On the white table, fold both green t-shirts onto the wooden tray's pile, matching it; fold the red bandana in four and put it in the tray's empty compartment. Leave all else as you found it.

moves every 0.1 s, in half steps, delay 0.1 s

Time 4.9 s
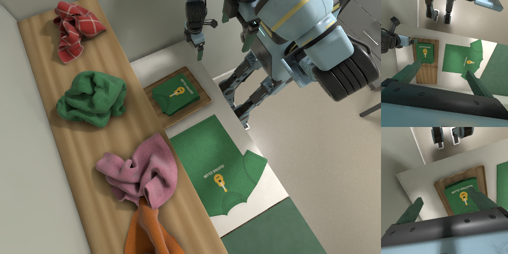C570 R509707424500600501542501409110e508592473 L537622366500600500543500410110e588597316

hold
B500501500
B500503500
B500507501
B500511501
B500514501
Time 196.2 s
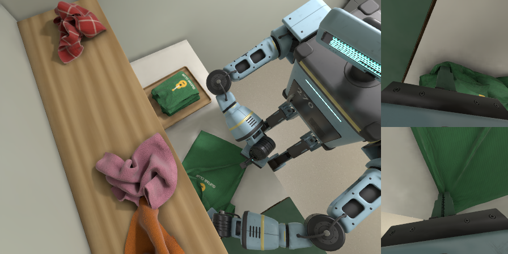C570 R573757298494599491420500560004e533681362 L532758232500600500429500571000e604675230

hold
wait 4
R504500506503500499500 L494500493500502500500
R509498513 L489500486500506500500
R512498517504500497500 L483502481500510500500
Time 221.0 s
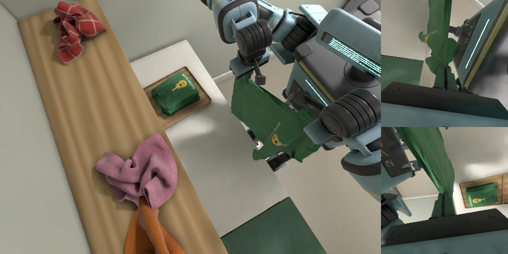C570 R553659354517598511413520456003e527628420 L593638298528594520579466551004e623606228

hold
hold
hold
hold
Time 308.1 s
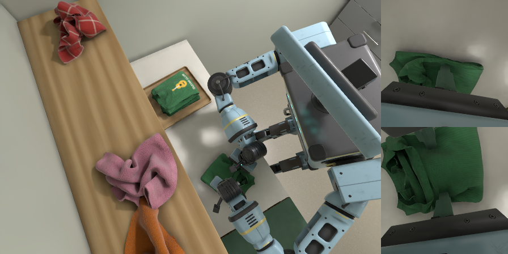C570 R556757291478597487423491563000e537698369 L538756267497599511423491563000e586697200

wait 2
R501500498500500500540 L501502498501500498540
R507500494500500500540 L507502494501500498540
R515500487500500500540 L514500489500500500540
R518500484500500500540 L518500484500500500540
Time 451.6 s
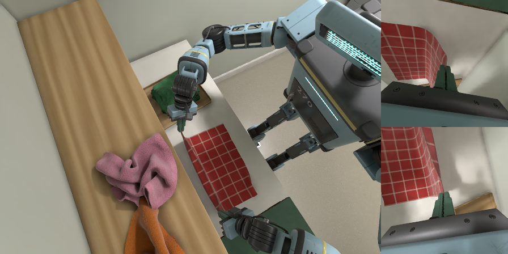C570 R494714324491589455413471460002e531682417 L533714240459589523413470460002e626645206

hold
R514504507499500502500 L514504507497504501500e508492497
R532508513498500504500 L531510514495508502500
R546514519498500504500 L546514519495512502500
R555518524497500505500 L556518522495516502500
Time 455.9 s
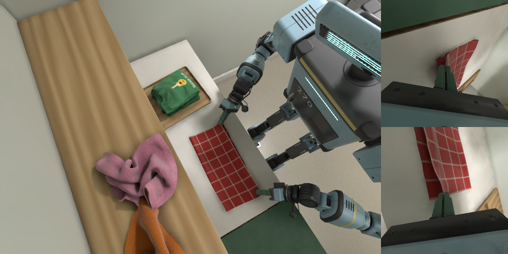C570 R543752346457566439435430470002e608721444 L581752263431572509427432489002e690707229

R506506505498500504500e530502492 L506506501497498505500e523518540
L503502499498500504500e511508519
R501502503
hold
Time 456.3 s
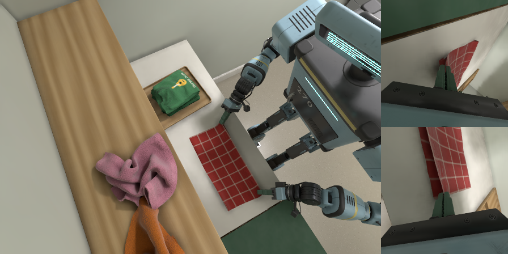C570 R545754347456565438437428471002e616721443 L583753263429570507430430490002e696712238

R500500500
R500500500500500500515 L500500500500500500515
hold
R500498500e514504489 L500498500e502506514
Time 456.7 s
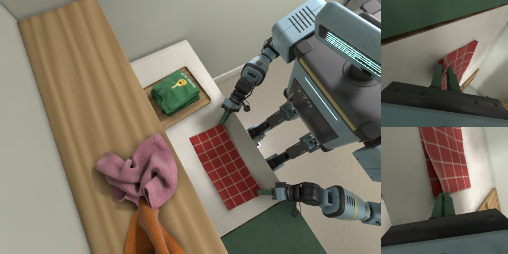C570 R545754347456565438437428471011e616721443 L583753263429570508430430490017e696712238

Re519506483 Le506510520
R500496500 L502498501
L500498500
R500498500
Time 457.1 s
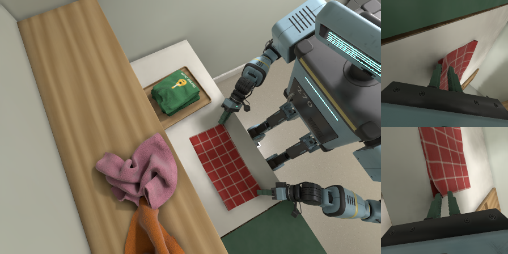C570 R545753347456565438437428471017e618722441 L583753263429570508430430490017e697713240

L500498500
hold
hold
hold
R506498505 L506498501e508504515
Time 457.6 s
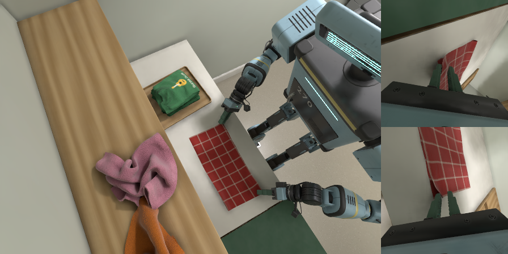C570 R545753347456565438437428471017e618722441 L583753263429570508430430490017e697713240

R513494510 L516496503e518502522
R519492516e525490507 L524494505e527500528
R521492516e538492500 L526490506e530500534
R521486516e541492497 L526484506e529498533
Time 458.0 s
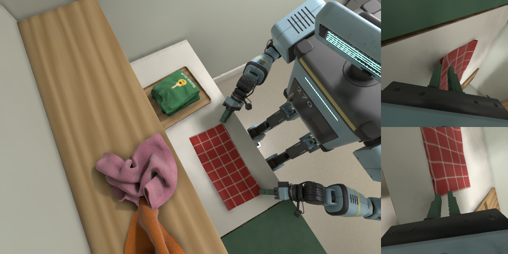C570 R547752349456564438437428471017e621721442 L586752263429570508430430490017e701713244

R519478516e532490502 L525478503
R514468513e516488508 L520470500
R509462509e505492509 L513464501
R502470505e497496505 L506472501
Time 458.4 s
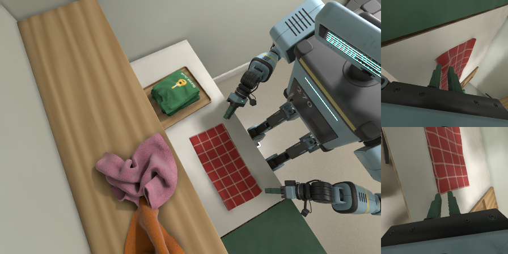C570 R551747352456564438437428471017e627719443 L591747264429570508430430490017e706711247

R501486503e496500503 L501488498
Re497500501 L498496499
hold
hold
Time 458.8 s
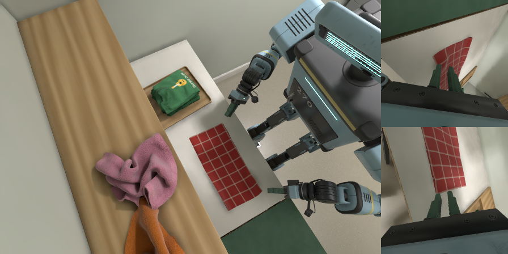C570 R552743353456565438437428471017e627718444 L592743264429570508430430490017e707710246

hold
R483498490502502496530 L479498492497506496529
R465496477505502494500 L458494487494514490500
R449494467506502492500 L439490480492522485500
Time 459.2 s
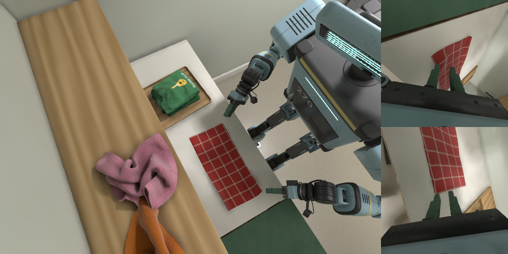C570 R549743352456566439435429471028e626719443 L589743263430571509428431494031e704711245

R443492462505502489500 L430488480492526485500
R445492461506502487500 L428486479490528484500
R453492464507502486500 L432486481491528482500
R467492471507504486500 L436488485491528482500
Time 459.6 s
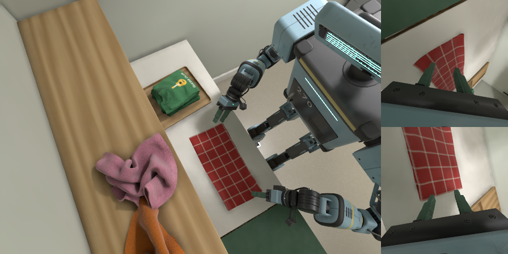C570 R538741344461572443430436468047e609728431 L574740259442580515421440513046e682714232

R485494475507508486500 L441490490490528484500
R500494480505516485500 L444492492490530484500
R508492479503520484500 L445492494490530484500
R510494478503524484500e479506464 L446494497492526485500
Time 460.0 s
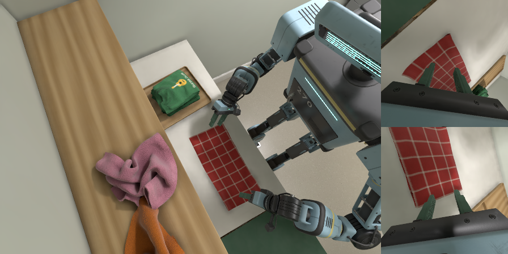C570 R535740339465578449420446472047e599732420 L562739257456588520419452534046e660713226

R511494476501528483500e436488505 L448496498492524485500
R510494478501530485500e401472533 L453496498493520488500
R510496483501530485500e393464529 L458494500494518490500
R511498481501532485500e405466510 L462496502494516490500
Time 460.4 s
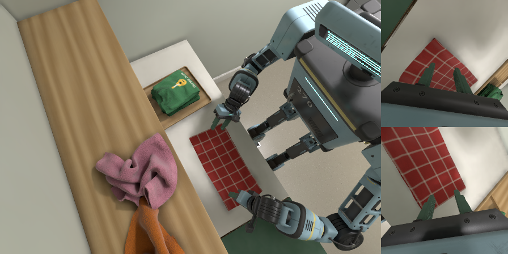C570 R537739334464583457411456490047e587730419 L551738256469593521422463550046e641710226

R512498479501532485500e422470492 L463496503494516490500
R512498479500532487500e440478478 L466498506494514493500
R511496481500532487500e453484469 L470498508494514493500
R511498481500532487500e464492463 L474500508494514493500
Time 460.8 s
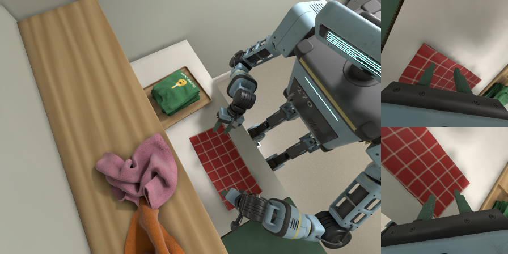C570 R540738330463587466407465512047e570724418 L543737257477595519426470560046e629707228

R513498477500532487500e474494457 L475496510494512493500
R514500476500532487500e480498453 L479498512494512493500
R513498477500530487500e486500454 L480498515496512494500
R513500477500530487500e492502452 L485500517497512492500
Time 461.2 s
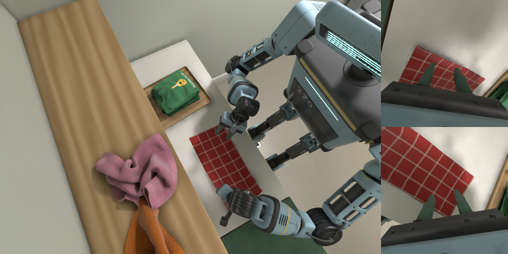C570 R542738325465590475410474534047e564722409 L538737259484597517431477568046e620704231

R514500476500532487500e492500452 L486498520494512493500
R516500475500532487500e491496454 L486500524494512493500
R519502474501532485500e491494454 L489504528495514491500
R522502473501530485500e493494455 L490502531494514493500
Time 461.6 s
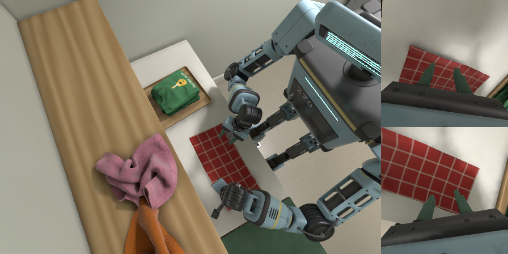C570 R545738320469593483418483555047e562722399 L535737264492598515436483575046e613702234

R526504473500530487500e489492457 L490504535494514493500
R530504470500530487500e477482460 L488506539495514491500
R532506469501530485500e469474463 L488508545495516491500
R536506470501530485500e474474461 L489508548494516490500
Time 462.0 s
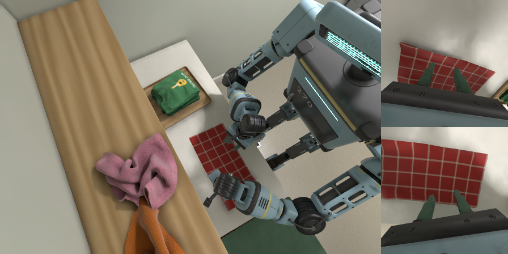C570 R551739314475596489431491572047e559720390 L533738272500599512444490582046e606700240

R539506470501532485500e487482461 L491510551494516490500
R542508467500532482500e500490458 L493510557495516491500e465480532
R540508466499530484500e505496461 L495512557494514493500e467478529
R532508473500522487500e507498470 L498510546496510494500
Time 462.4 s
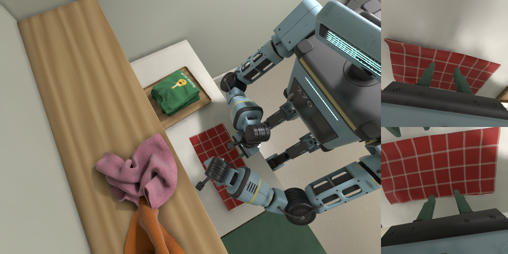C570 R559741307485599494449497586047e555716381 L531740283508599507454497589046e598697248

R522504482500516491500e505498480 L501506531498508495500
R511500490e502498490 L499502515
Re500500496
hold
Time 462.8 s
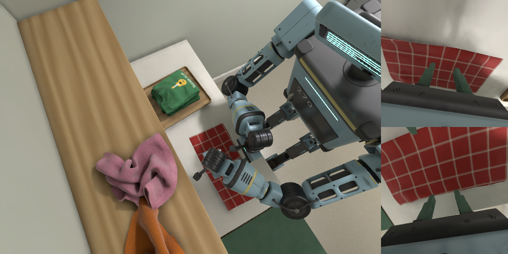C570 R563741303489599495458500591047e557716377 L531741289511599505458500591046e594695253

hold
R500500500
hold
R500508500 L500508500
R500518500e494496508 L499518497
